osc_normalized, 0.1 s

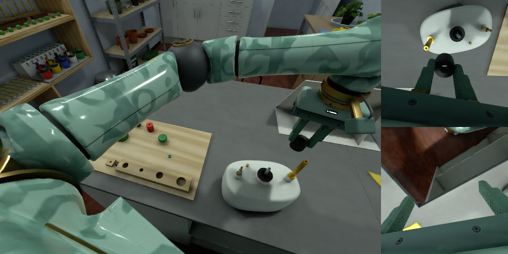R 305 -290 188, 0 0 -100, 0 100 0, 110. L 497 -36 289, 0 1 -100, -13 99 1, 31. Base. Head 35 47. Camera 141 45 597, 56 39 -74, 57 -82 0

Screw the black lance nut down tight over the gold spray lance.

[0.000, 0.000, 0.000, 0.000, 0.000, 0.000, -1.00, 0.002, -0.080, -0.054, 0.009, -0.008, 0.064, 1.00, 0.000, 0.000, 0.000, 0.000, 0.000]
